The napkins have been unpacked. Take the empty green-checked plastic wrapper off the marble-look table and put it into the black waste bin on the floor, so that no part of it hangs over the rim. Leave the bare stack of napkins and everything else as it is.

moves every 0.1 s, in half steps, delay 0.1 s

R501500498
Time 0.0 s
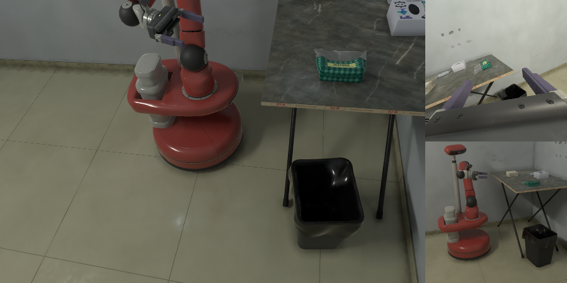C552 R468655475588507453452504412110e456647580

R518502494502498507500
R546506488504496514500
R571510482507494523500
R589512479509492530500
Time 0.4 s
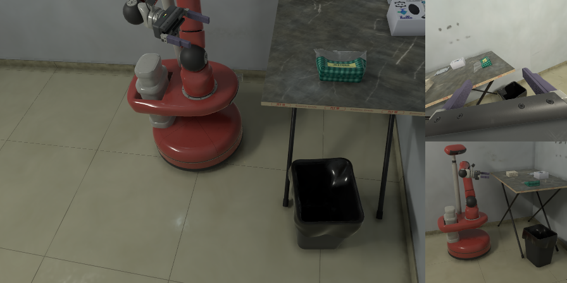C552 R475656473588514455454503411110e456647580

R598512476509490530500e508494483
R603512477509490530500e510492475
R600510477509492530500e507490469
R600510477510492529500e503488461
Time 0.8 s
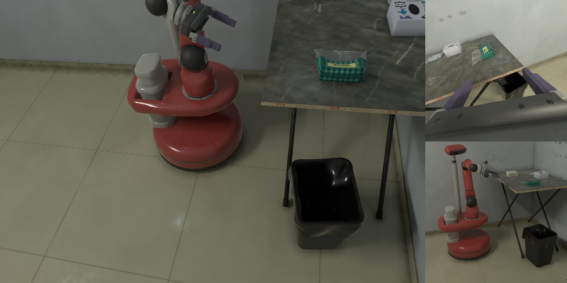C552 R496659468585538463461499408110e457646576

R600510477509490527500e502486453
R599510479508490525500e501486444
R597508478508490522500e502486437
R597508478507490521500
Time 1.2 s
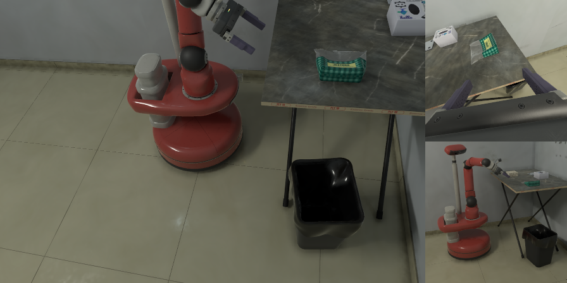C552 R518661464577557473468498405110e458643566

R597510478505492519500
R597510481505492517500
R597510481506492515500
R599510479506492512500
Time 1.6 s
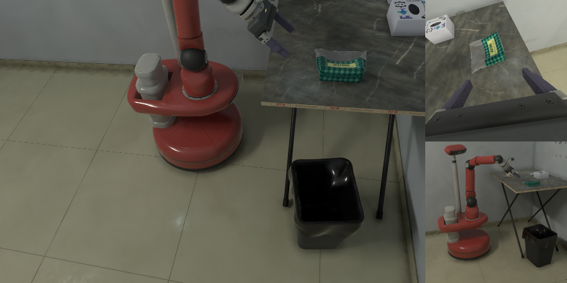C552 R540663459570569480475498403110e458641548

R599510479504492511500
R597512481504492508500
R586510482502494507500
R567508487502496504500
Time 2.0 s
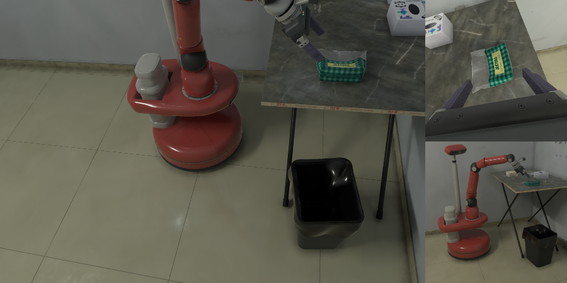C552 R562666455565575487481500402110e461644522

R539504493
R512500497500500500500
hold
hold
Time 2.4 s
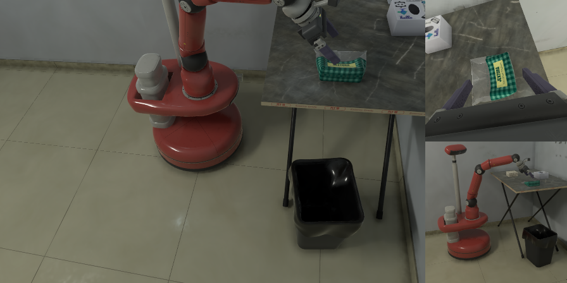C552 R570667453563576489482500402110e467648512

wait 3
R498496503
hold
hold
R498502499
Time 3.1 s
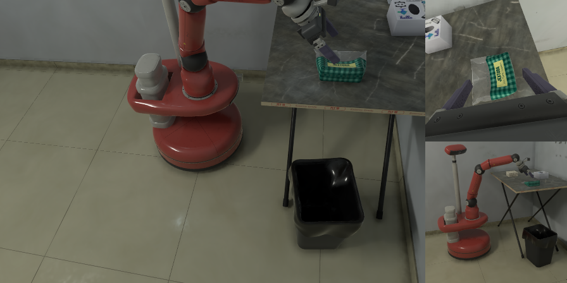C552 R570667453564576488482500402110e467648512

R503516500
R508534499
R513554500
R514564498e495502491
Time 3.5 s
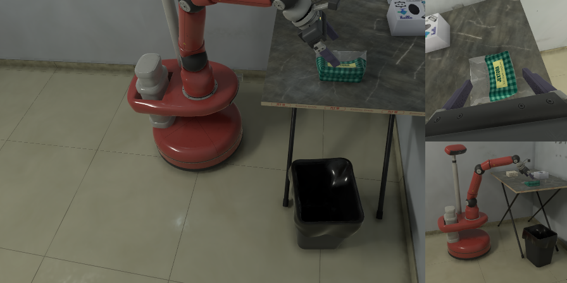C552 R571671453564576488482500402110e467648512

R512556497
R510544497
R509532502
R506524502
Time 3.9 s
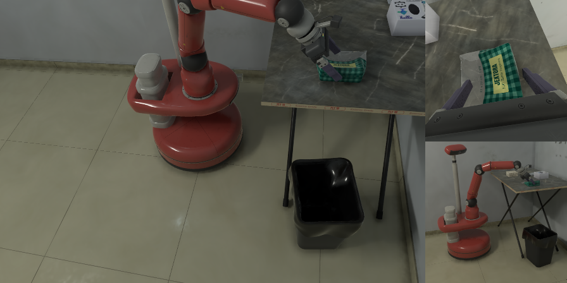C552 R574684452564576489482500402110e467648511

R502512501
hold
hold
R498502499499500502493
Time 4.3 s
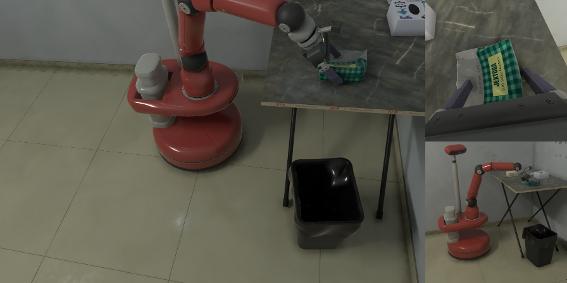C552 R575687452564576489482501402110e467648510

hold
R498502499500500500493
hold
R497502500499500502493
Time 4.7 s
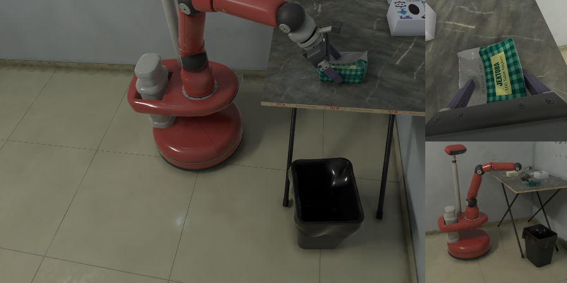C552 R575687452564576489482501402098e467649510

hold
R498502499499500502493
hold
R497502500499500502493
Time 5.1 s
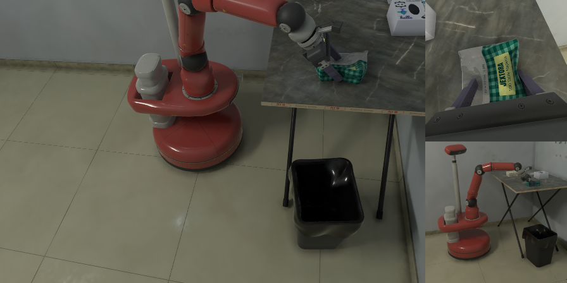C552 R575687452564576489482501402084e467649510

hold
R498502499497500500493
hold
R497502498500500500493
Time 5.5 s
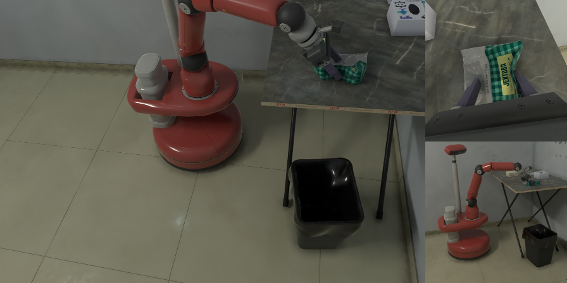C552 R575687452564576489482500402070e467649510

hold
R497502500499500502493
hold
R497502500499500502493
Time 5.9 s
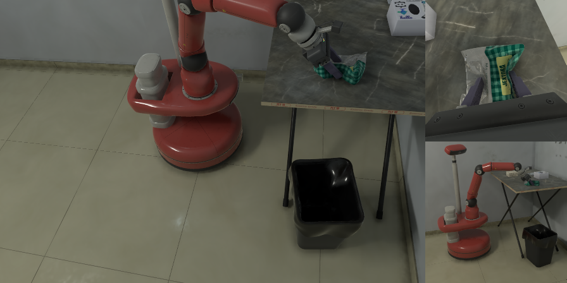C552 R575687452564576489482500402056e467649510

hold
R498502499499500502493
hold
R498502499500500500493
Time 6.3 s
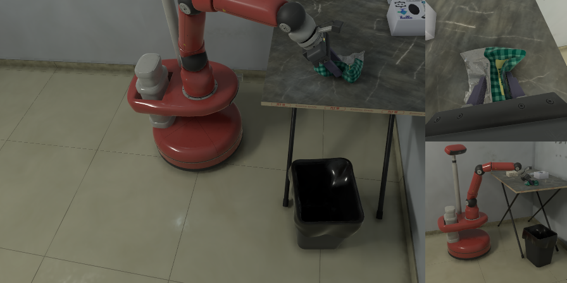C552 R575687452564576489482500402043e467649510

hold
R497502500499500502493
R497502500
R497502500500500500493
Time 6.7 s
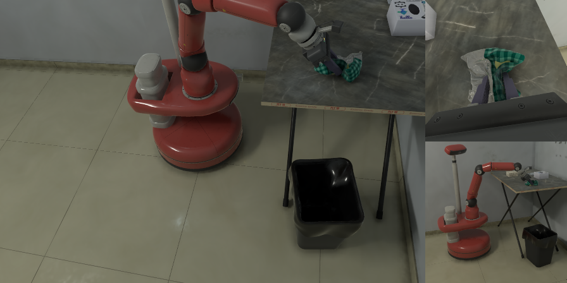C552 R575687452564576489482500402029e467649510

hold
R497502498499500502493
hold
R497502500500500500494
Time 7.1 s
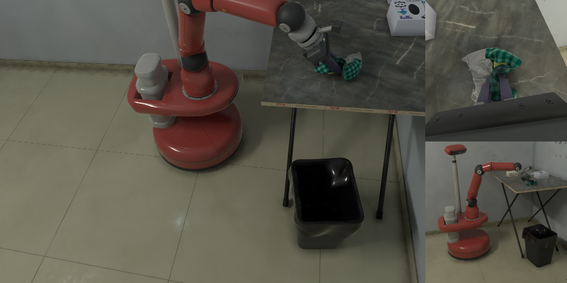C552 R575686452564576489483500402015e467649510

hold
R497502500502500501497
hold
R498502499499500502497
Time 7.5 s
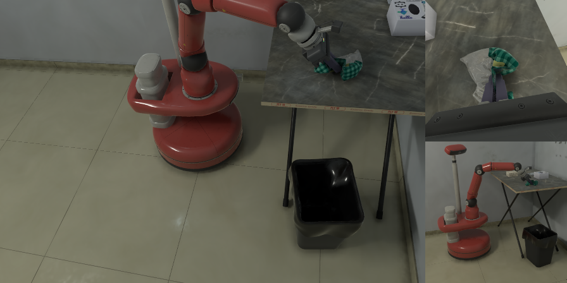C552 R575686452564576489483501402003e467649510

hold
R497498500
R500474500500500500504
R503444500
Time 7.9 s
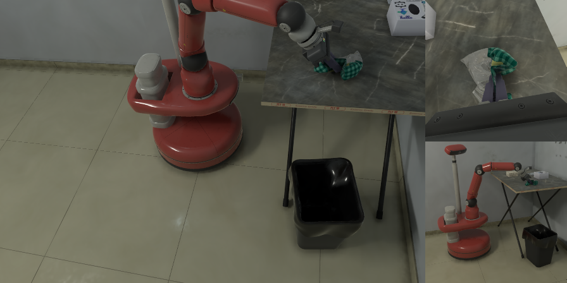C552 R575686452563576489483500402002e467649510

R508418499
R514408498
R518420497
R518442497
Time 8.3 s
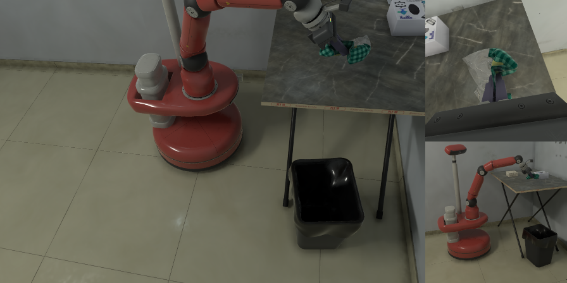C552 R577669452564576489483500402002e472651508

R511470499
hold
hold
hold
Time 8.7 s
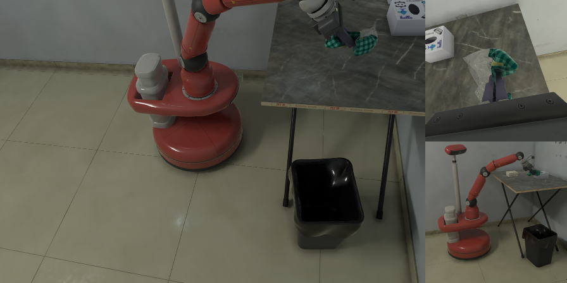C552 R579663451564576489482500402002e478653505

R489492476500504500500
R475484444500508500500
R465486418500512500500
R458490405498514499500
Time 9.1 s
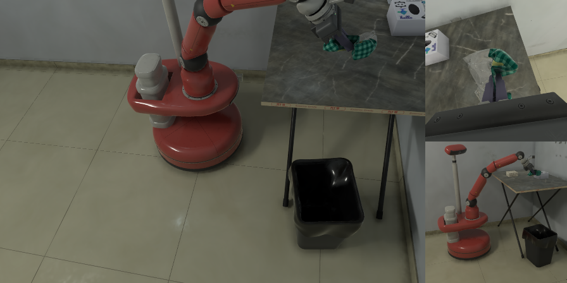C552 R576661443563576486479500402002e479655502

R453500401497512500500
R451508402497510500500
R452520406498510499500
R452530410498510499500
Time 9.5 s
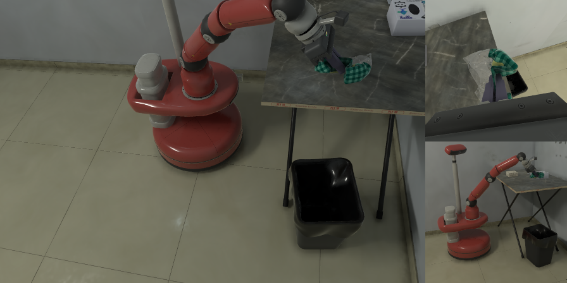C552 R566662421562576480470499405002e484664491

R453540414498508499500
R454550417498506499500
R456558424497504500500
R459564429496504499500
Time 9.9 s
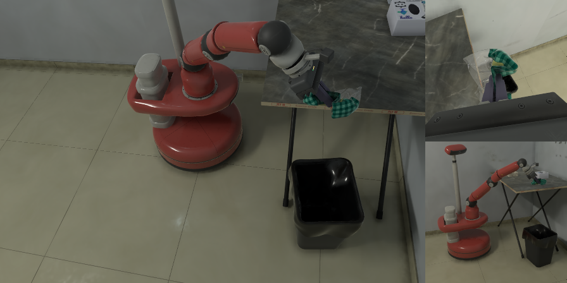C552 R556673402561575476465498406002e483673481

R464574436e452508474
R468578441
R473586448498500499500
R478592457
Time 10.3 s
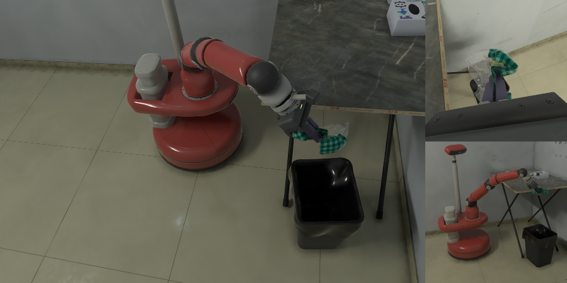C552 R549690387561575474464497407002e474676475

R483596463498498499500
R490600471498496499500
R496602479498494499500
R501602486497494500500e482530475
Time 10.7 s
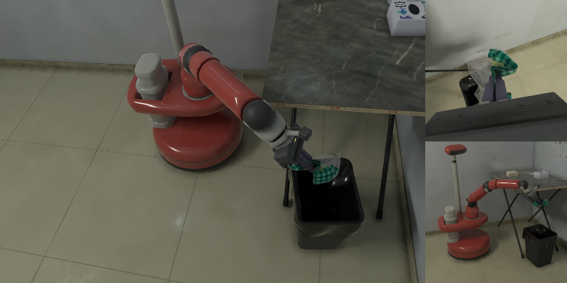C552 R546712379562574475466497406002e467679470

R508604493499494502500e484534475
R514602501499492502500
R519602508499492502500
R523602513499492502500
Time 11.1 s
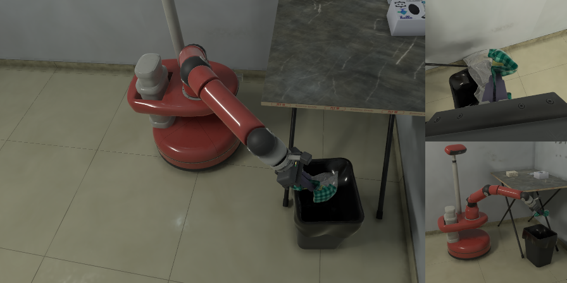C552 R548736378563574478471496404002e464686465

R528600520499490502500
R531598525499490502500
R535596530499490502500
R537592534498490503500
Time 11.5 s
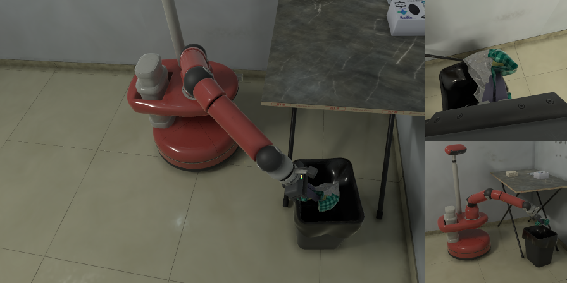C552 R555759382564575482478495403002e466693462

R538590538499490504500e520540488
R539590541498490506500e523542487
R536590544498490506500
R534586547498490506500
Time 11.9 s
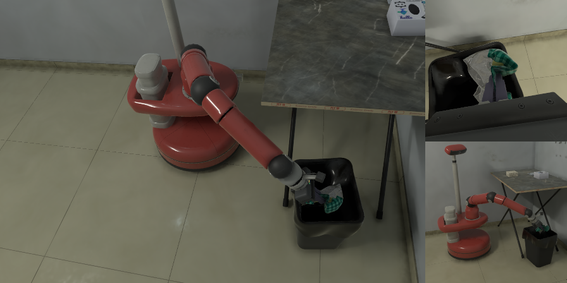C552 R564779391562577486487493401002e470702459

R528582545497490507500
R522572540497492507500
R512560533499494507500
R506546525499496507500
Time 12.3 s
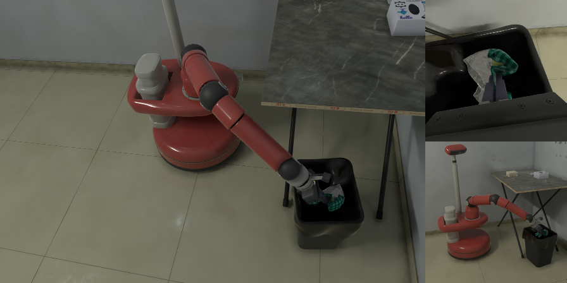C552 R569797400559580489494491401002e477708458

R503524515
hold
hold
hold
hold
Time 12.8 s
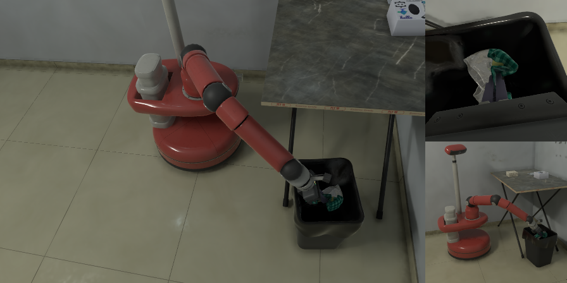C552 R570802403557582489495490401002e479710458

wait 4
R500496500498498499540
R500496500498498499540
R500498500500500500540
R499498502500500500540
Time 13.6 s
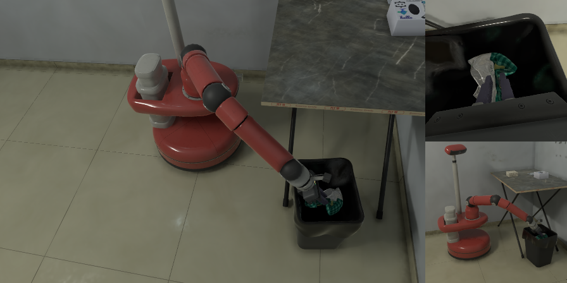C552 R570802403557581489496490401025e479710458

R499498502500500500538
hold
hold
hold
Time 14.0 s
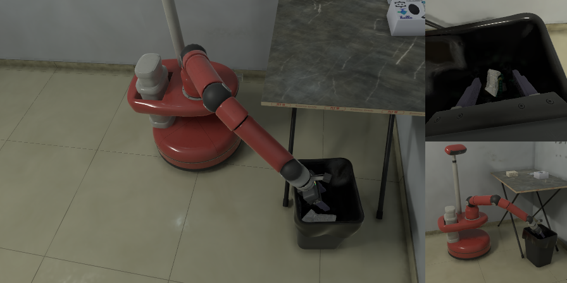C552 R570802403557581489496490401070e479710458

R499484502
R499458502
R494430501500500497500e482464506
R490412500499500494500e470452509
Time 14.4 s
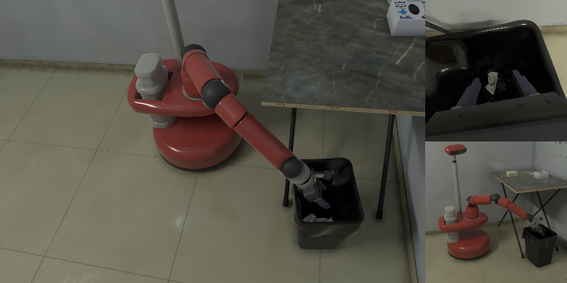C552 R570796403557581489496490401070e479707459

R481404498499500494500e467446512
R474402500498500496500e463444514
R470418502498500496500
R472438500
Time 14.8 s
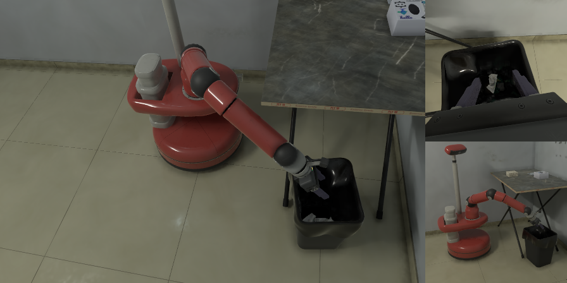C552 R565776402560579488495489401070e471695462

R480462499501500498500
R492482501
hold
hold
